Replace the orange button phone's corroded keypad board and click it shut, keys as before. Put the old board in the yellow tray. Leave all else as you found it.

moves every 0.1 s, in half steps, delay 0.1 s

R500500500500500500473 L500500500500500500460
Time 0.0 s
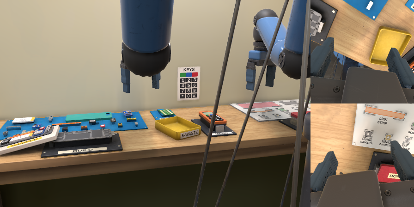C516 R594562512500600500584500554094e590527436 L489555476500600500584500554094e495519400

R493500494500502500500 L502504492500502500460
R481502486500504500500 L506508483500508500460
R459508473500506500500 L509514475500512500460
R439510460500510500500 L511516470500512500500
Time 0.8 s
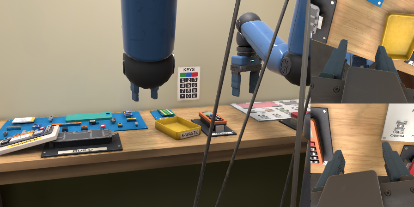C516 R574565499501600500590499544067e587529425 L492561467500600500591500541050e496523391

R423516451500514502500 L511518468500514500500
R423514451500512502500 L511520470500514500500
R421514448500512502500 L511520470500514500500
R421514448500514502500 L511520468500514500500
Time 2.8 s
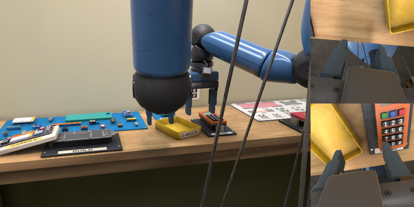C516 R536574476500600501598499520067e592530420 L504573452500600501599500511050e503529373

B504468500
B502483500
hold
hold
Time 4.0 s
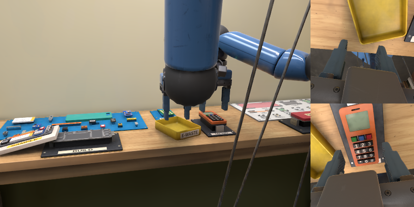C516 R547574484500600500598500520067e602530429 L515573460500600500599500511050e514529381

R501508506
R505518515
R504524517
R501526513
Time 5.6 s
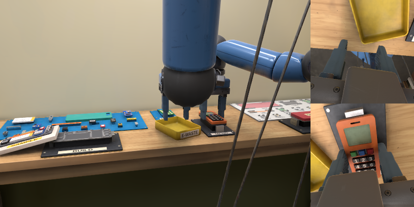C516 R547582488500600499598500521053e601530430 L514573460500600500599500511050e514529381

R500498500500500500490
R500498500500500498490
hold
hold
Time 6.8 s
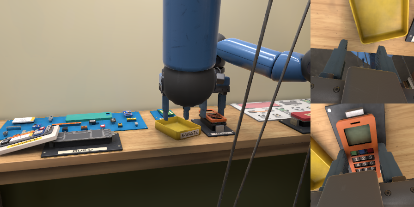C516 R547580488500600500598500521052e601530430 L514573460500600500599500511050e514529381

R500486500
R500486500
R500488500
hold
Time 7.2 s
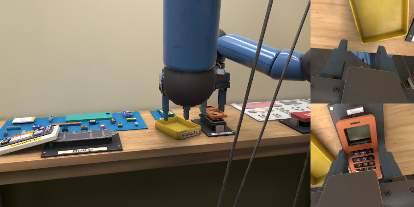C516 R547576488501600500598500521052e601530430 L514573460500600500599500511050e514529381

hold
hold
R515498499 L512500509
R531498500 L527500518500498500500
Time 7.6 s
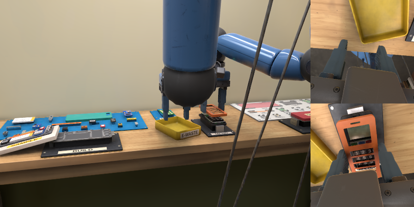C516 R547576488501600500598499521052e601530431 L515573460500600500599500512050e514529381

R553500501 L546498532500496500500
R576500500 L566498545500494500500
R590500501 L579498554500494500500
R598502500 L584500557500494500500
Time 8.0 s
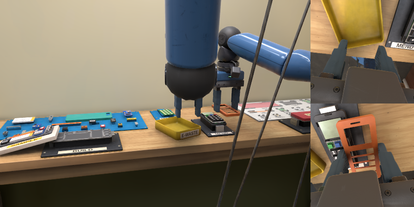C516 R560576488500600499598500521052e605530425 L526573468499600500599501515050e516528388

R596512500 L581502554500494498500
R588522500 L573504550500494498500
R566536500 L559510541
R543546501 L545518530500496500500
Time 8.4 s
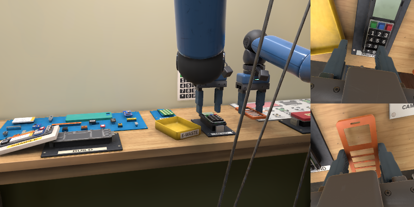C516 R580579488500600499598500521052e609529415 L543574480500600500598500519050e522523402

R522544501 L523522515
R508534500 L507524506
R502524500 L500524500
R500518500 L498518500
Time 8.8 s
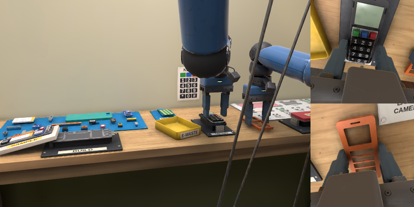C516 R585588488501600499598500521052e609529412 L548579483499600499598501521050e525521407

R500510500 L498510500
hold
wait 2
R500500500
hold
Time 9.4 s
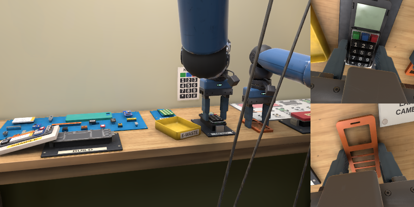C516 R585590488500600499598500521052e609529412 L548581483500600500598500521050e525521407

hold
hold
R500500500500500500513 L502500500500500498496
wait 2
L500500500502500500496
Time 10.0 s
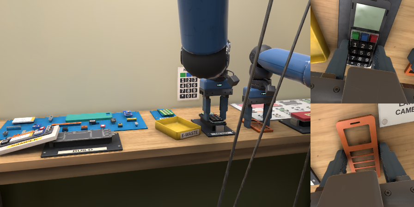C516 R585590488500600499598500521066e609529412 L548581483500600500598500521046e525521407

hold
R500498500 L500500498500500500496
R500490500 L500498500
R500482500
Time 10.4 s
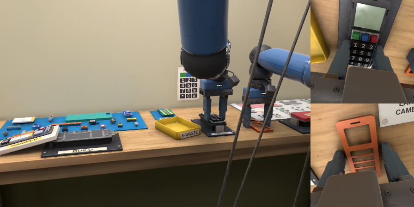C516 R585589488500600499598500521065e609529412 L548581483500600500598500521042e525521406

R500470500
R500460500
R498462500
R498472498
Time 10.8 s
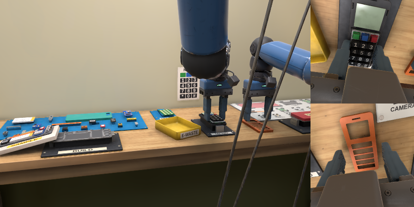C516 R585582488500600500598500521065e609529412 L548581483500600500598500521041e525521406

R500484500
hold
hold
hold
R500500498500500500496 L500490500
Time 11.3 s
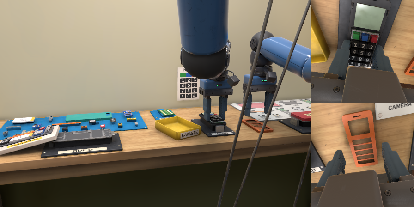C516 R585579488500600499598500521065e609529413 L548581483500600500598500521041e525521406

R498498498 L498480500
R492492498 L489478496
R480486498 L473480492
R456486495500500500496 L447484489
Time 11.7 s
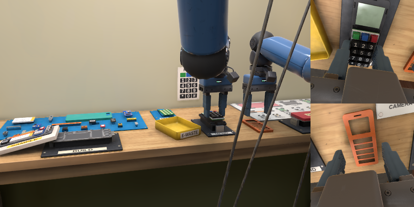C516 R584579488500600499598500521062e609529413 L547578483500600500598500521041e524522406

R433490490 L424490484
R417494488500500500496 L406498480
R409496487 L396500478
R411500485500500502496 L392500477
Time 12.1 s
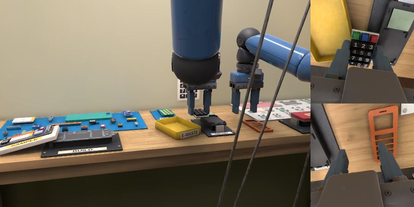C516 R571576486501600500598499521054e610530418 L531576479501600500598499521041e519524401

R417502486 L394500477
R430506491 L394498477
R446510493 L394498477
R468514495 L397500476
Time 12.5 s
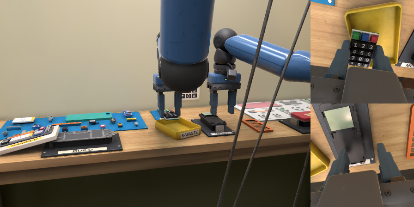C516 R553577483501600500598499521050e606530425 L508576474501600500598499521041e512526395

R486518499 L403500477
R496520499 L416500482
R500518498 L433498488
R500510498 L455498490
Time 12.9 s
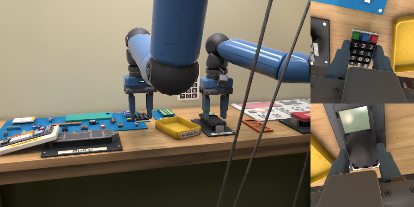C516 R548581483500600500598500521050e604530427 L486576470501600500598499521041e507527393

L471500494
L486500497
hold
L500500500
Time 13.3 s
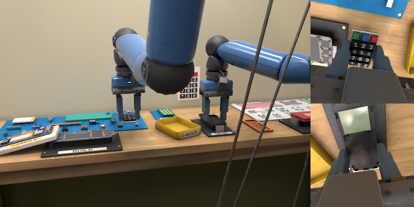C516 R548582483500600500598500521050e604530427 L479576468500600500598500521041e505526393

hold
hold
R500488500
R495474505
R474474527500498500500
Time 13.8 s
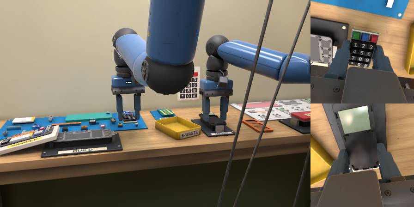C516 R548581482500600500598500521050e604530427 L479576468500600500598500521041e505526393

R450482551500496500500 L502498500
R434490568500494500500 L510500502
R424496576500494500500 L522500505
R422498577502494500500 L541500509
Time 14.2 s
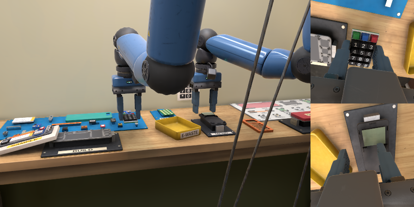C516 R538577492500600500597500524050e594529437 L480576468500600500598500521041e505526393

R424498578502494500500 L559500511
R427498574500494500500 L579498515
R432500571500494502500 L592498518
R442506559502494502500 L596500519
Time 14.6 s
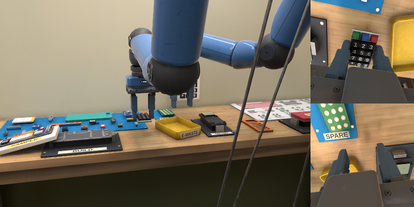C516 R521577509501600500596499528050e578522453 L492576471500600500598500521041e509527393

R455512548 L592504518
R469516530502498500500 L577506514
R485514515 L559510511
R495508503 L538512506
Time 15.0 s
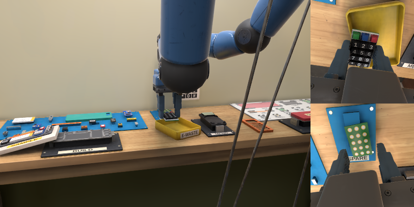C516 R511580520500600500595500531050e567513464 L512577475500600500598500521041e513526395

R500502500 L520512502
L510508500
hold
hold
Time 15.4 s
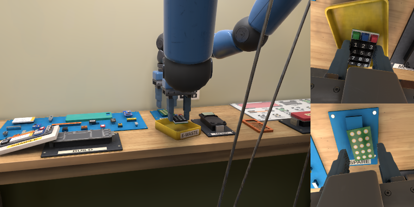C516 R510581521500600500595500531050e566512464 L518579476500600500598500521041e515526396

hold
R498508502 L498508500
R498516502498498500500 L500520500
R500520502 L500526500
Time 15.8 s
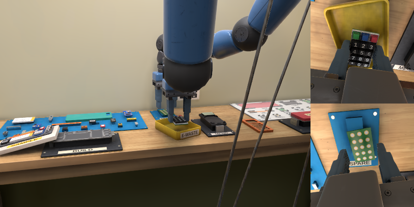C516 R510582521500600500595500531050e566512465 L518581476500600500598500521041e515526396

R500520502 L500528500
R500518500 L500524498
R500514500 L500518498
L500512500
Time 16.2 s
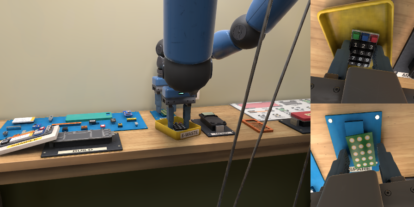C516 R510586521500600499595500532050e565511466 L518586476500600500598500521041e515526395

L500510500
L500506500
R500500498
hold
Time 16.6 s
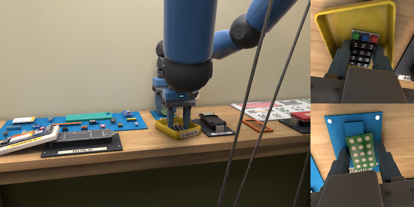C516 R510587521500600500595500532050e565511466 L518588476500600500598500521042e515526396

hold
L500500500
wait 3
L500500500500500500510
L500500500500500500505
hold
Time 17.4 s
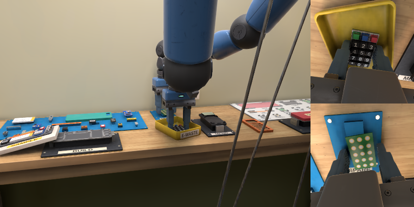C516 R510587521500600499595500532050e565511466 L518588476500600500598500521041e515526396

hold
hold
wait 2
L500498500
L500496498
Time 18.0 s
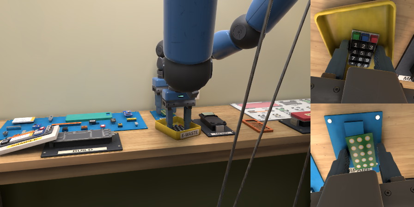C516 R510587521500600499595500532050e565511466 L518588476500600500598500521046e515526396

hold
hold
R500500500502500500496 L502498500498500502496
hold
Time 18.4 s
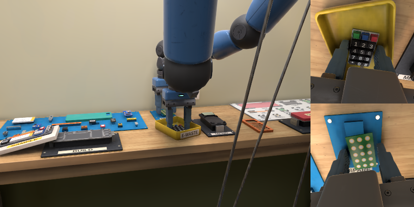C516 R510587521500600499595500532050e565511466 L518588475500600500598500521046e515526395

R500498500 L500498500500500500500
hold
R502498500500500500496 L500500500
L500500500500500500496
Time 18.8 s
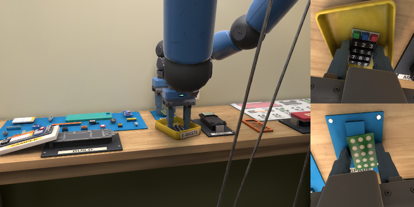C516 R510587521500600500595500532046e565511466 L518587475500600499598500521042e515526396

R504498501500500500496
hold
hold
L502500500500500500496
R505498503500500498496 L502498498
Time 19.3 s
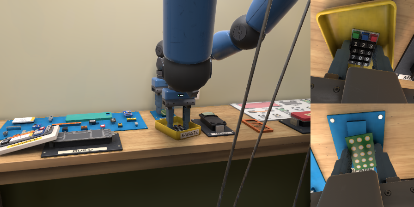C516 R509587521499600500595501531042e565511466 L517587476500600500598500521041e515526396

L502488498
R506496501 L502478500
R504486501 L502468500
R502474498 L500460500
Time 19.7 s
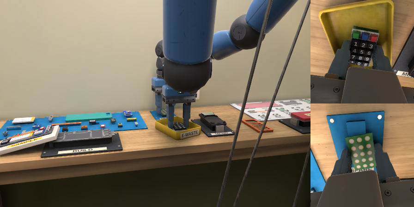C516 R510586521500600500595500531041e565511466 L518584475500600500598500521041e515526396

R516460491 L489460496
R536452483500502500500 L471466490
R565462473500504500500 L457480483
R586478463498506500500 L451494481
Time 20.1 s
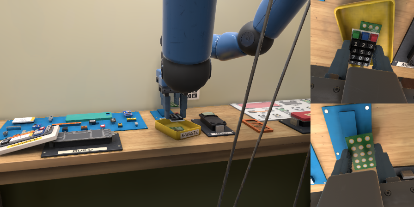C516 R515578519500600501595500530041e570515462 L514576474500600500598500520041e514526395

R592490452498506500500 L461500483
R586498441500506500500 L475498491
R577502428500506500500 L489498496
R567502418498506498500
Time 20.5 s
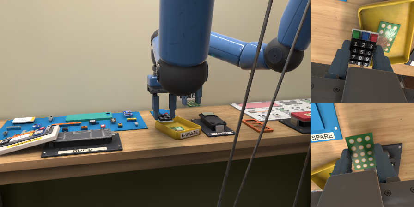C516 R534576507499600501597501526041e585525449 L506576471500600500598500521041e512527392

R553502413498506498500
R543504415498506500500
R534508427
R524512444500504500500
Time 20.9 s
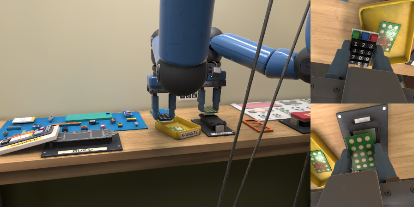C516 R545576489500600500598500522041e598530433 L506576471500600499598500521041e512527392

R513516466
R507518485
R503512497
hold
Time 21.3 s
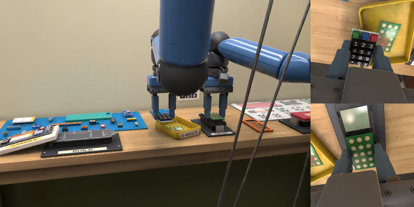C516 R548580483500600500598500521041e604530427 L506576471500600499598500521041e512527392

hold
hold
R500500498
R500502498
R500506498
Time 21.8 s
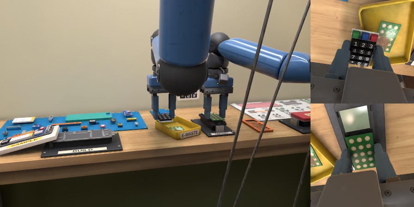C516 R548580483500600500598500521041e604530426 L506576471500600499598500521041e512527392

R500508500
R500508500
R500506500
R500504500
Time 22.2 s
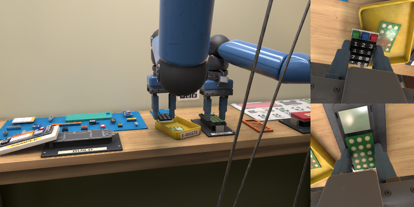C516 R548582483500600500598500521041e605530426 L506576471500600499598500521041e512527392

hold
hold
R500500500500500500524
hold
hold
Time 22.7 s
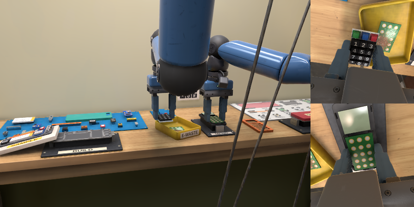C516 R548582483500600500598500521041e605530426 L506576471500600499598500521041e512527392

hold
hold
hold
R500494498 L506500501
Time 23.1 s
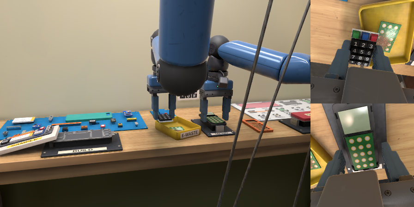C516 R548582483500600500598500521065e605530426 L506576471500600499598500521041e512527392

R502482498 L517500506
R520478502 L539500510
R549482508 L560498517
R577490512 L581498521
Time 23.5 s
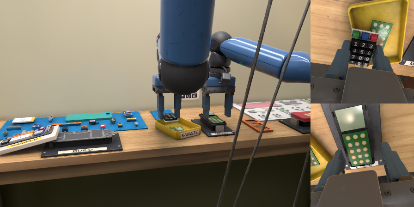C516 R551579483500600500598500521065e605530426 L512576473500600499598500521041e513527393

R594496512 L597498527
R598500513 L602500528
R595502514 L602500528
R581508513 L591502525
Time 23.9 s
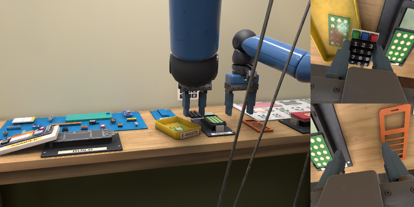C516 R571578486499600500598501521065e610530417 L533576479499600499598501521041e518525400

R565514510 L573506520
R546516506 L550510515502500498500
R526516503 L525514507
R510512502500500498500 L510512502
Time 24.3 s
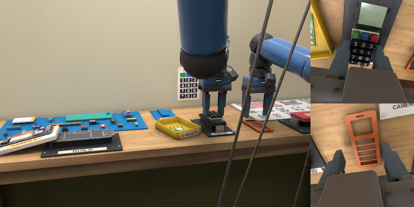C516 R584581488499600500598501521065e609529412 L547578483500600500598500521041e524521406

R502506500
hold
R500500500
hold
R500504500 L500502500
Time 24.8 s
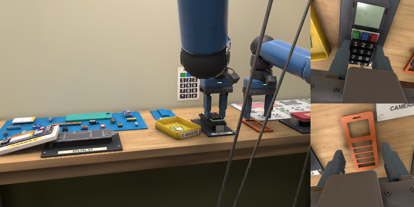C516 R585582488500600500598500521065e609529412 L548579483500600500598500521041e525521406

R500514500 L500506500
R500522500 L500506500
R500526500 L500506500
R500524500 L500504500
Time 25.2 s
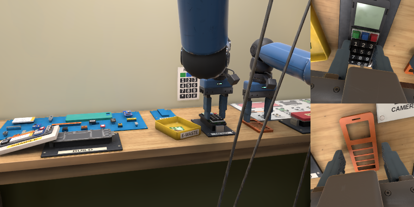C516 R585585488500600500598500521065e609529412 L548580483500600500598500521041e525521406

R500520500 L500502500
R500512500
R500504500
hold
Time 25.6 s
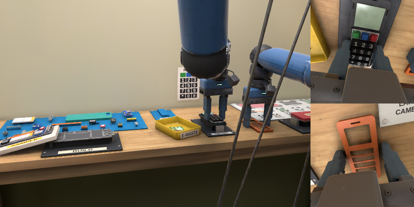C516 R585590488500600500598500521065e609529412 L548581483500600500598500521041e525521406

hold
R500500500500500500460 L500500500500500500510
R500500500500500500460
R500500500500500500460
hold
R500500500500500500460
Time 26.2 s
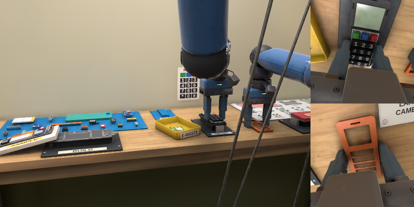C516 R585590488500600500598500520053e609529412 L548581483500600500598500521041e525521406

R500500500500500500490
R500492500500500500490 L500492500
R498480500500500500490 L500480500
R488462499 L486470497
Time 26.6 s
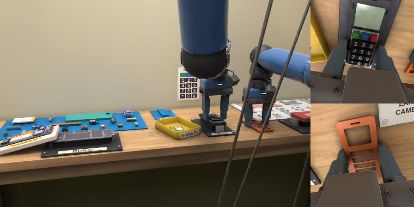C516 R585589488500600500598500521052e609529412 L548580483500600500598500521051e525521406

R472442498 L461468490
R449442499 L434476484
R422458500 L410486481
R404476500 L398496478
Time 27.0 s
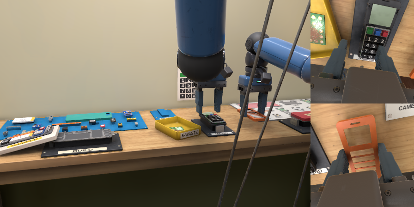C516 R579578488500600500598500520052e610529415 L540574481500600500598500521051e522523403

R400490499 L396500478
R406500498 L408500480
R418502499 L426500484
R437504499 L446500486
